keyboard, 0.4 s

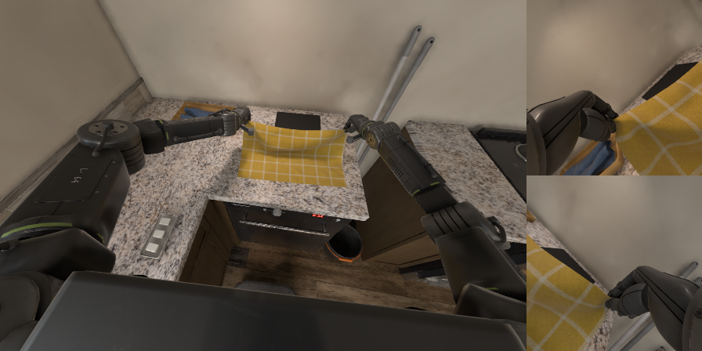R 342 480 569, -2 90 43, -3 -43 90, 0, tips 14 39 104, 19 44 106, 5 39 104, -10 39 102, -24 40 92. L -68 479 616, 12 90 42, -23 44 -87, 0, tips 11 -50 97, 18 -43 104, 2 -45 104, -10 -41 102, -23 -43 92. Base. Head 6 54. Camera 1543, 0 81 58, 100 0 0

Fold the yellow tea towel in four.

R> d3 f31 w15 i2 L> d2 f30 w15 i2
